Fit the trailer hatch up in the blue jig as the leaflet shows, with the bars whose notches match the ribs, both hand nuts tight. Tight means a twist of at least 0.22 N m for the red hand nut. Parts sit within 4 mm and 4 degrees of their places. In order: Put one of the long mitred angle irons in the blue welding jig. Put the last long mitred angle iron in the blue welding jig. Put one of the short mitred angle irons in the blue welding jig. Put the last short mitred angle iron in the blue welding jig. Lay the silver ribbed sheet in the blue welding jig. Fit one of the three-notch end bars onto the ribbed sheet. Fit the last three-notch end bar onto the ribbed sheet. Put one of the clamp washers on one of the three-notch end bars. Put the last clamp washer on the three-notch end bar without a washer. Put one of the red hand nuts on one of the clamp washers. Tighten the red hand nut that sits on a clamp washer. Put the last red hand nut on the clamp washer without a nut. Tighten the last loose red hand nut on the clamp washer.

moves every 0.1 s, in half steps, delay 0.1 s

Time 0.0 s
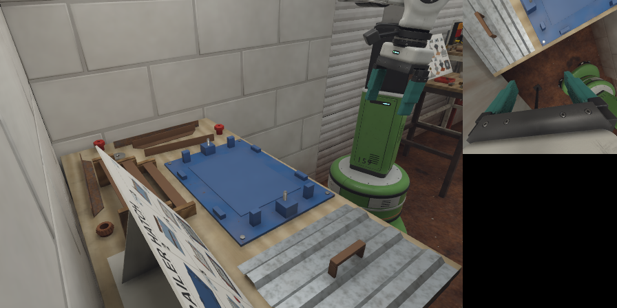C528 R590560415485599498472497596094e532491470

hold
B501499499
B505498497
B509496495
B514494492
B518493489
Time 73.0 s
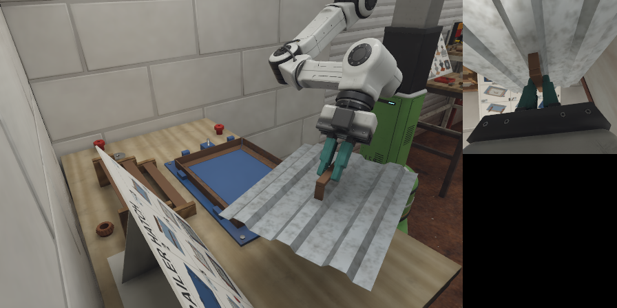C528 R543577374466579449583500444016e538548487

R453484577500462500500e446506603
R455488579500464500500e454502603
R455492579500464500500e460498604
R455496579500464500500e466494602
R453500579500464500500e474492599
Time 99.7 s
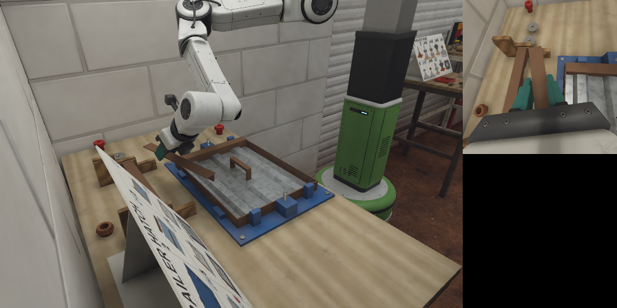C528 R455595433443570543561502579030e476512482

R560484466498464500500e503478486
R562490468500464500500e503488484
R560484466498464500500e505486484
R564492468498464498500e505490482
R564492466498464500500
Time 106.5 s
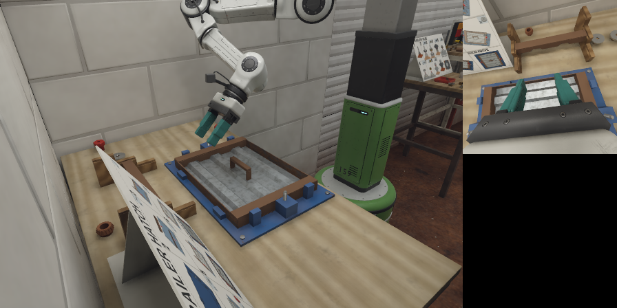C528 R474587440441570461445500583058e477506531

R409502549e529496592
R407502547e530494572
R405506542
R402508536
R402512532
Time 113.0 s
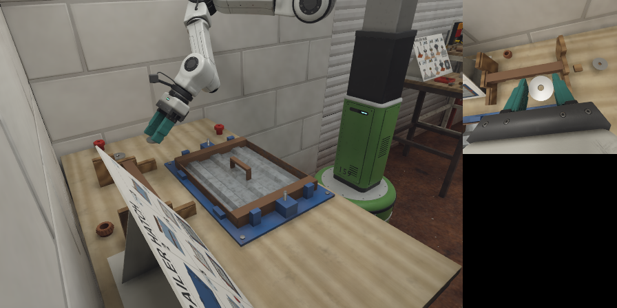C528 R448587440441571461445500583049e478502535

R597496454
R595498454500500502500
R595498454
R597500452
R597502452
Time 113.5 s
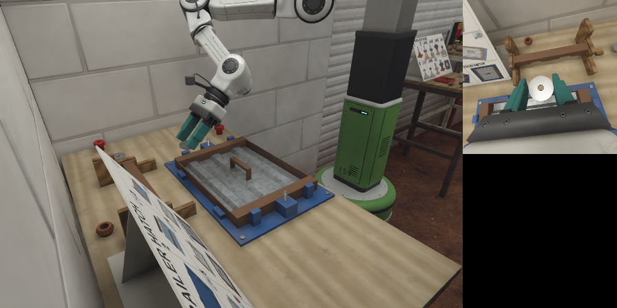C528 R474587427440570461445500583049e474509519

R595504454
R595504454
R597506454
R597508454
R597510454498500500500
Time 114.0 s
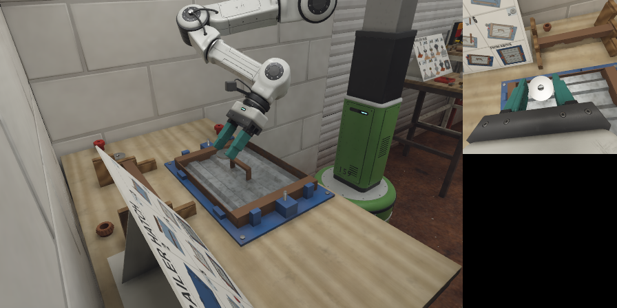C528 R502589413440570461445500583049e475522493

R595514452
R593518453
R593524455
R589532457
R568546468
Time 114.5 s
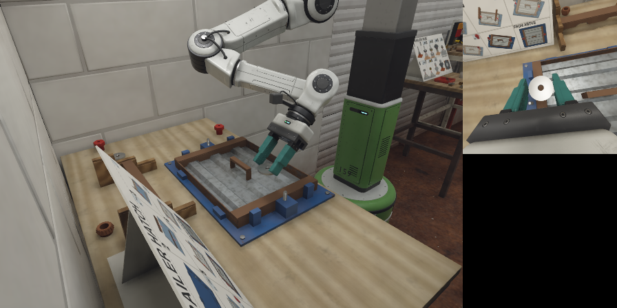C528 R524594402440570461445500583049e487538467

R543556479
R521546491e521520479
R506526498e508506492
R500510500
hold
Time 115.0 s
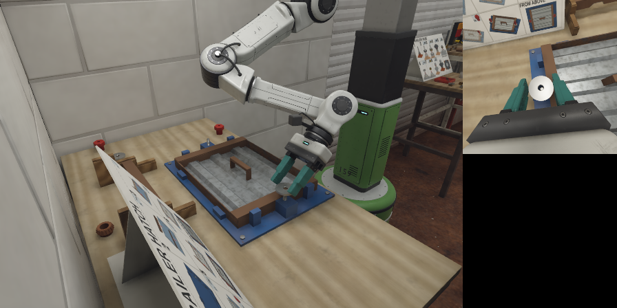C528 R530604399440570460445500583049e493543461

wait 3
R500500502
R502500502500500502500
R502506502
R500514502
R500520502
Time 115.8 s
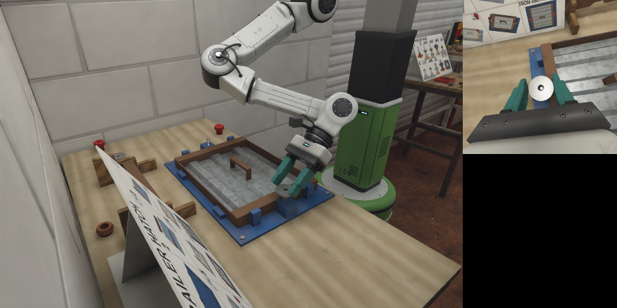C528 R530606399440569460445500583049e493544461

R500522500
R502522500
R500520500
R500514500
R500506500
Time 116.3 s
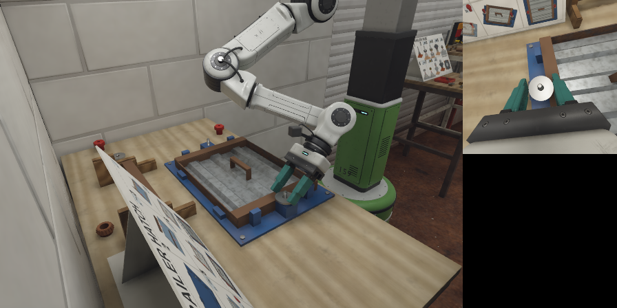C528 R530611399440569460445500583049e494546461

hold
hold
hold
R500502500500500500514
R500502500500500500509
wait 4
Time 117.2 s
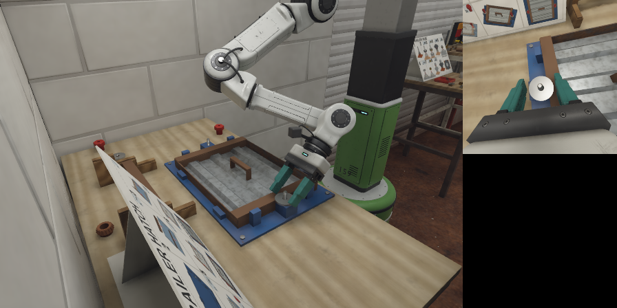C528 R530611399440569460445500583062e494546461

hold
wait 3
R500492502
R500480502
R496458502
R490444505500500500506
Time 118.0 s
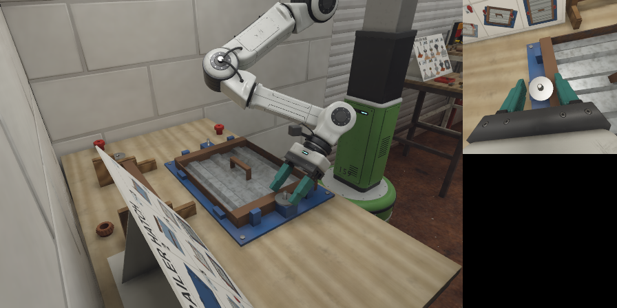C528 R530607399440569460445500583058e493545462

R461442522500504500500
R431452540500508500500
R413464549500512500500
R409474553502514500500
R407482554502514500500
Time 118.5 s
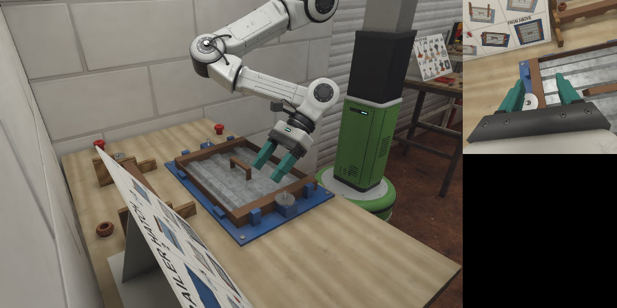C528 R515596408437569464450500587064e482535478

R407486554500514500500
R407488554500516500500e471458584
R407492554500516500500
R407494554500514500500
R407494554500514500500
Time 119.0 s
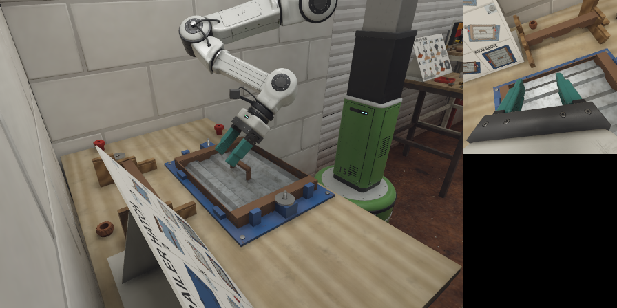C528 R490593423433570473463500593064e475524501

R407496554500514498500
R407498554500514498500
R407498554500514500500
R407500554500516500500
R407502554500516500500
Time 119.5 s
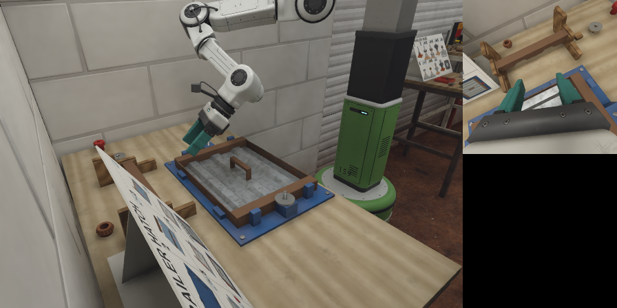C528 R462593440431570484477500597064e475516522

R409502555500514500500
R409504555500514500500e509478547
R406506556500514500500e508478537
R409508555500514500500e508486533
R409510555500514500500
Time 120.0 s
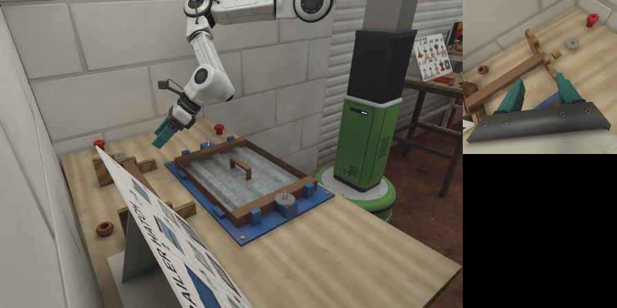C528 R439594453430571492489500599064e477511533

R409510555500514500500e510514529
R409512555500514500500e512532529
R411518555500514500500e509530519
R413524553500514500500
R413528551500514500500
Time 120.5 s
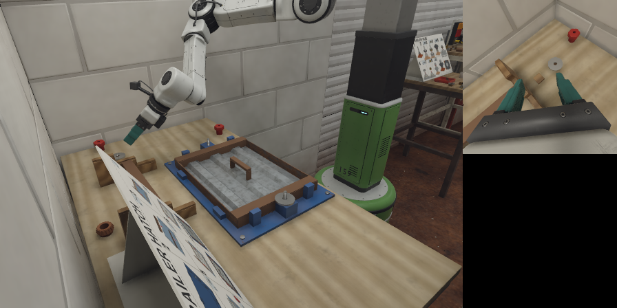C528 R414598468429571502502500600064e479516538

R417536549500514500500
R434550538500510500500e508558492
R456560525e512570493
R479548513500502500500
R494528502
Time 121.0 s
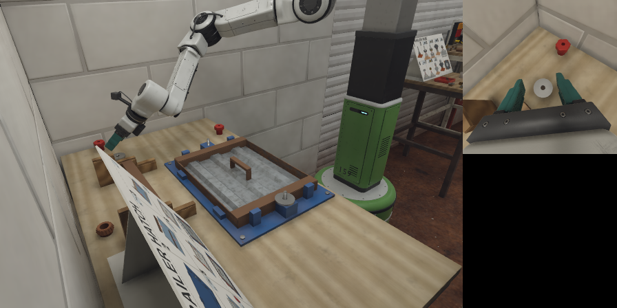C528 R397610479430571508511500599064e481529535

R502512498
hold
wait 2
R500500500
hold
hold
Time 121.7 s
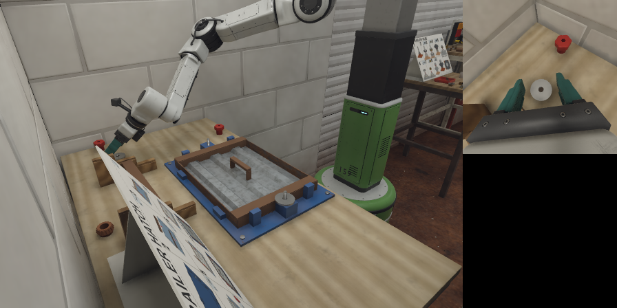C528 R396613479430571508511500599064e481530535

hold
R500504498
R500512498
R500522496
R498526498
R500524498
R500516500e508526498
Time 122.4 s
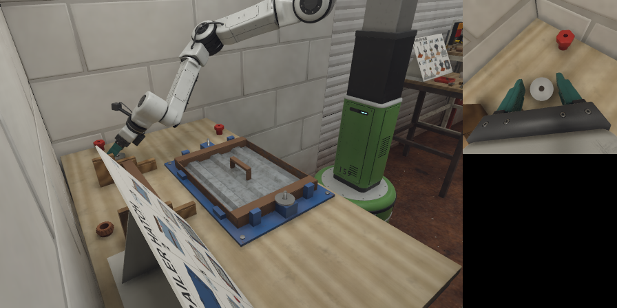C528 R396618478430571508511500599064e482534533

Re508522502
hold
hold
R500500500498500502460
R500500500498500502460
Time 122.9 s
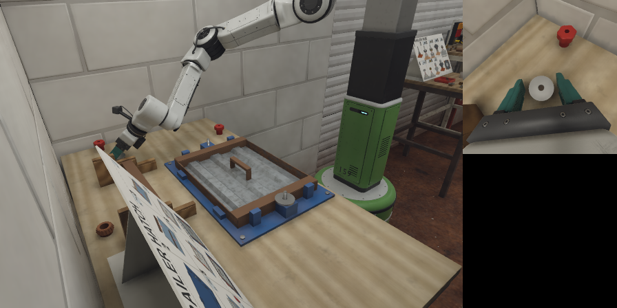C528 R396619478430571508511500599064e483537533

R502500500500500500460
hold
hold
R500500500500500500460
R500500500500500500490
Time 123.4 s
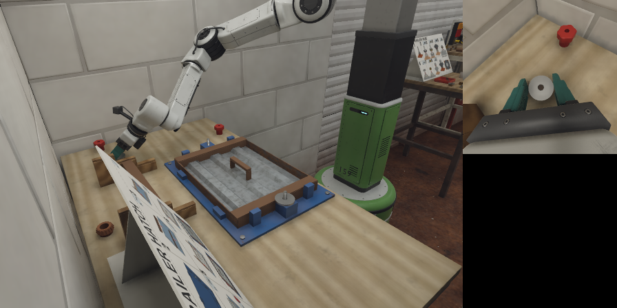C528 R396619478430571508511500599050e483537533

R500500500500500500490
R500500500500500500490
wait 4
R500490500
R500480500
R500464502
R500454500
R500460500
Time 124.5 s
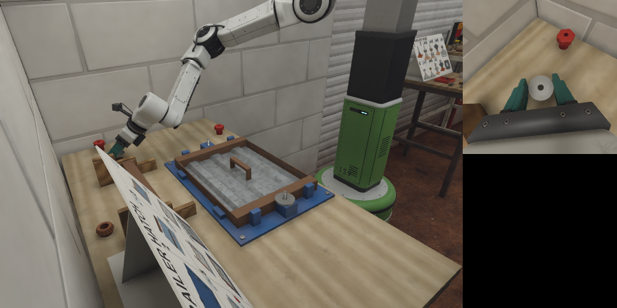C528 R396614478430571508511500599049e482533535

R500474500e494476504
R500486500
R500494500
hold
hold
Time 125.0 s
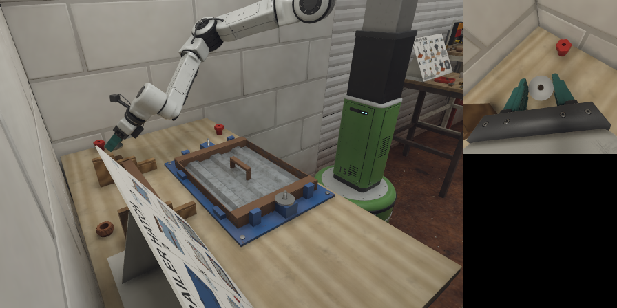C528 R396609478430571508511500599049e481530536

hold
R504484500500498500500
R512466501500494500500
R530446500500484500500
R552434499500474500500
R576438501500466500500
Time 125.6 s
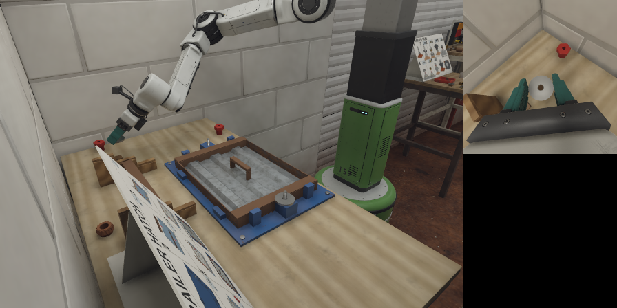C528 R403599478429571500500500600049e483522545

R592450502500462500500
R602464502500460500500
R606472500500460500500
R608482500500462498500
R610488503500462498500
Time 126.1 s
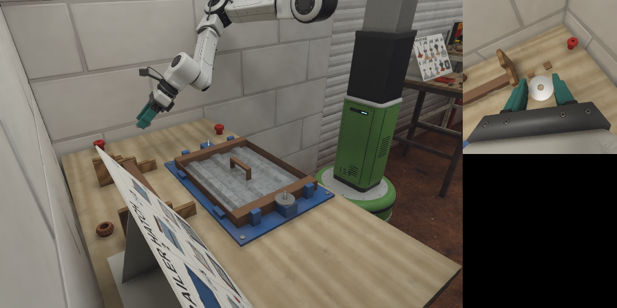C528 R432589478435571474462500593049e494511564

R610494503500460500500
R612498503500460500500
R612506501500460500500
R612512501498460500500
R610524503498460498500
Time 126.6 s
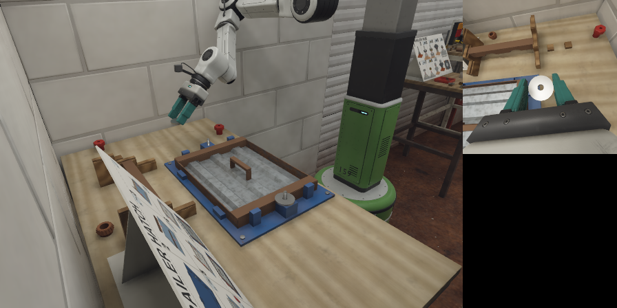C528 R459590479446570454435500576049e509510578

R604536504500462498500
R580552501500472500500
R552562501500482500500
R524552499e520552505
R508532500e514536503
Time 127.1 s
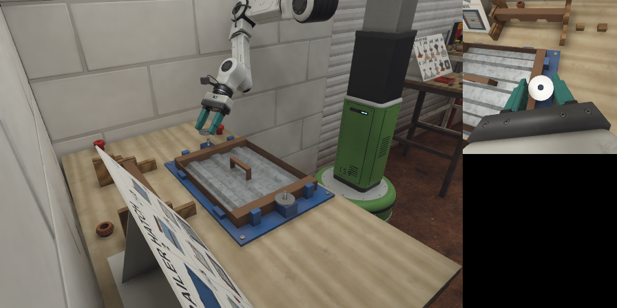C528 R477602479457570443420500560049e518520584

R502514500e508518502
hold
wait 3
R500500500
R500502502
R502508502
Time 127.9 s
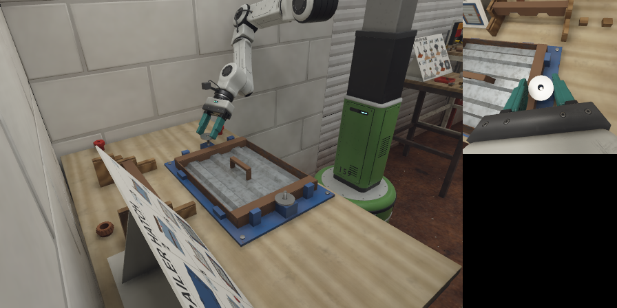C528 R477604479458571443420500560049e519523584

R502514500e514524503
R500518498e520536503
R500520500e520534503
R500520500e518532501
R500520500e516528501
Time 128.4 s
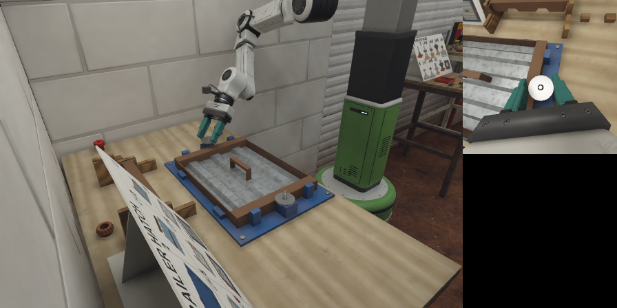C528 R477609479458571443420500560049e523530584

R500514500e512520501
R502506500
hold
hold
R500500500
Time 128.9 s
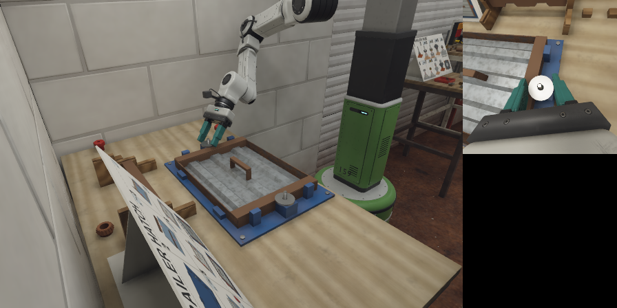C528 R477611479458571443420500560049e525533584

hold
hold
R500500500500500500515
R500500500500500500509
hold
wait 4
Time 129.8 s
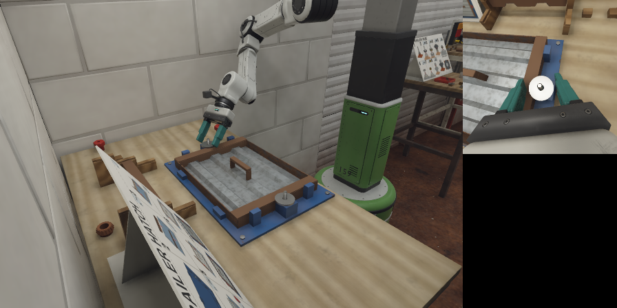C528 R477611479458571443420500560058e525533584

hold
R500492500
R500480502
R498460502
R494446506500502498496
R481452523506510492500
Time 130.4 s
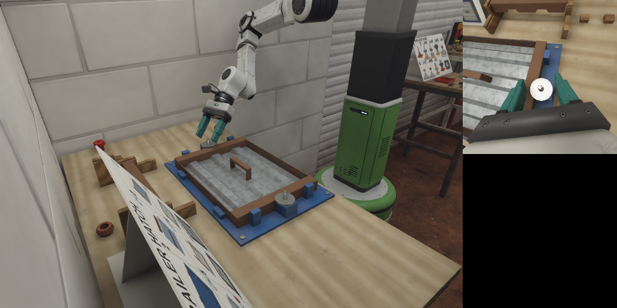C528 R477604480458571444420500560058e523525586

R468466540515520489500
R463480548519526485500
R465486552519526483500e463420482
R471492556517526481500e471420482
R476494559515526481500
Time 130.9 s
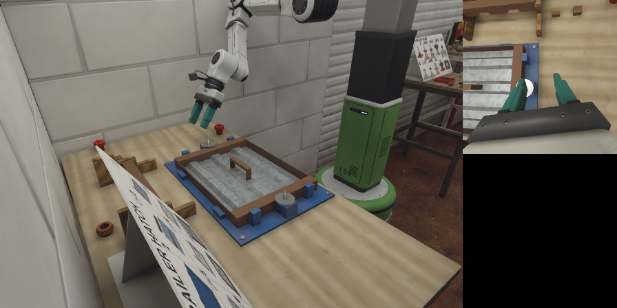C528 R468598493459584464435501576054e513503582

R484496561515528481500
R492498562515528481500e489440483
R502502564513526479500e504462496
R512504563513526479500e515482509
R524504560511526479500e521496511
